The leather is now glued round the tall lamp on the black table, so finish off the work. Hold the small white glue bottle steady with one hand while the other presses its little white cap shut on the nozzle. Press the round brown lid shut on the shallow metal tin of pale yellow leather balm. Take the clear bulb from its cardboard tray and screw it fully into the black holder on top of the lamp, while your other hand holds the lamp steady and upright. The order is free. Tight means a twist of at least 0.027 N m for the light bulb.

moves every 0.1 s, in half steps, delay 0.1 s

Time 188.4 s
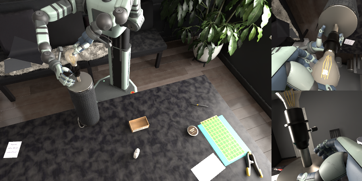C554 R433694407593534484493473404057t516505605i518574606m503575605r491576602e368674505 L442652407424526440524426437039t513497605i512428605m505463559r492466552e508614478

L503500499500540500500m500500498r500499498e544560419
L503498499500536500500
L502500496500538500500
L500500496500536500500
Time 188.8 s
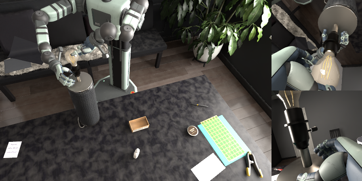C554 R433694407593534484493473404057t517505605i518574606m503575605r491576602e368674505 L442653407410526466504426433039t513497604i512428605m505463556r492465550e515629462

L502500492497532501500
L503498495497530501500
L502498496500532500500
L501500498500532500500
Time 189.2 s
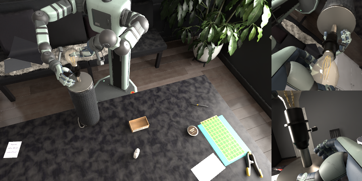C554 R433694407593534484493473404056t517506605i518574606m503575605r491577602e368674505 L443653406404526486490425434038t513496604i511428605m505463556r492465550e515641453

L500500500500522500500
hold
hold
hold
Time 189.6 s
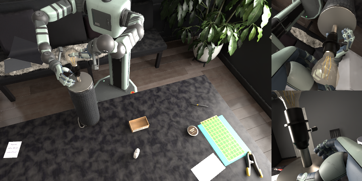C554 R433694407593534484493473404056t517506605i518574606m503575605r491577602e368674505 L443653405403526501479426436038t512496604i512428605m505463556r492465550e511647450

hold
hold
hold
L496500507
L494500508
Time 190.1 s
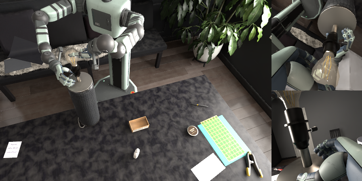C554 R433694407593534484493473404056t517506605i518574606m503575605r491577602e368674505 L443653405403526501479426436038t513496604i512428605m505463556r492465550e511647450

hold
Lt498495500i502506500m500500499r500500499
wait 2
Lt498485500i501514499m500500501
Lt500464494i503534492r500500501
Lt503446481i506550478m500499500r500499500e501494503
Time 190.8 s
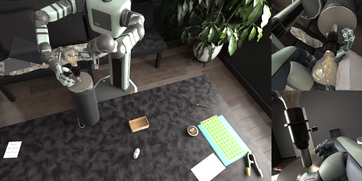C554 R433694407593534484493473404057t517505605i518574606m503575605r491576602e368674505 L443653406403526501479426436036t513496605i513430605m505463556r492465549e511647450

Lt501467494i503531492m500500499
L497498505t500498500i501501500r500500499e501494503
L498498504t500502500i501498500r500501500e499498502
L502498505t499502500i500498500e502498501
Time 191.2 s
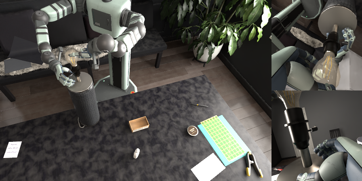C554 R433694407593534484493473404057t517506605i518574606m503575605r491576602e368674505 L443652405403526501479426436038t514497605i513428605m505463555r492465549e512645451

L503498508500492500500t499502500i500499500e514488507
L499496511498474499500i500499500e531460523
L494496517498460499500t500504500i500496500e533432541
L494496521500456500500t500505500i500492500m500500503r500500503
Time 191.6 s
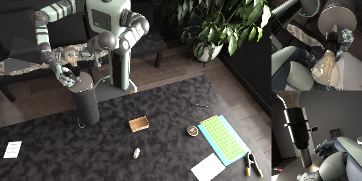C554 R433694407593534484493473404057t517505605i518574606m503575605r491576602e368674505 L443652406405526485490425434042t513499605i513426605m505463555r492466549e518636456

L494500520502454501500t500503500m500500505r500501504
L494500515502452501500t499500500i499497500m500500505r500501504
L494500512500450500500m500500504r500500503
L494500512500448500500e451434587
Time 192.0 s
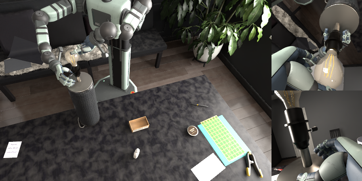C554 R433694407593534484493473404056t517506605i518574606m503575605r491577602e368674505 L442652408413526458510426434048t513502605i513419605m505463560r492467554e518622469

L488500514501432498500e428436609
L481500515500412500500r500500501e417442631
L480500512500408500500e411466621
L481504506500420500500e387496597
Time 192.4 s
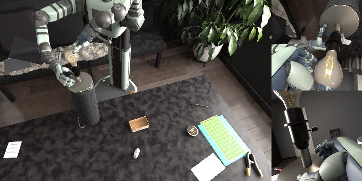C554 R433694407593534484493473404056t516506605i518574606m503575605r491577602e368674505 L441652409454526415547426452048t512502605i512420605m505463562r492466555e500606499

L485504499500452500500e410510553
L492502498e457510518
Le489504499
L506500501500500500500
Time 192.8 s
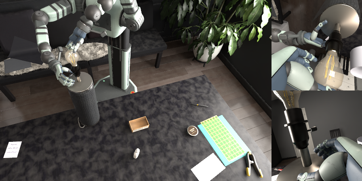C554 R433694407593534484493473404056t517506605i518574606m503575605r491576602e368674505 L439652409473526407556426463048t512502605i512420605m505463562r492466555e489607507

hold
Lt500499500i500502500
L503500499t500496500i500505500
L506500496t500496500i500505500
